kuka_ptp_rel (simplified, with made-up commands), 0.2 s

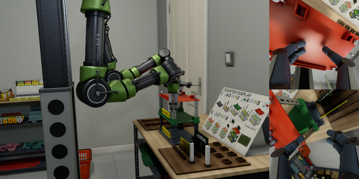R joints -17 -14 119 49 -60 127, 425 4 238, 20 39 -90, -41 -80 -43, 59, tips 0 -36 145, 12 40 146, -12 40 147. L joints 8 4 112 48 -98 116, 499 177 259, 6 -14 -99, 34 -93 16, 43, tips 0 30 145, 12 -30 146, -12 -30 146. Torso joints 786. Base. Camera 23 -1069 474, 18 97 -14, 98 -19 -3

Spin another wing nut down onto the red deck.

R: PTP_REL {A1 0.59, A2 0.53, A3 -0.28, A4 0.27, A5 -0.59, A6 -0.21}
R: GRIP(62.6)
R: SET_thumb({thumb_x 0.0, thumb_y 2.3, thumb_z 0.0})
R: SET_index({index_x 0.0, index_y -1.6, index_z -0.8})
R: SET_middle({middle_x 0.0, middle_y -1.7, middle_z -0.5})
L: PTP_REL {A1 0.03, A2 0.05, A3 0.10, A4 0.02, A5 -0.13, A6 0.10}
L: GRIP(53.3)
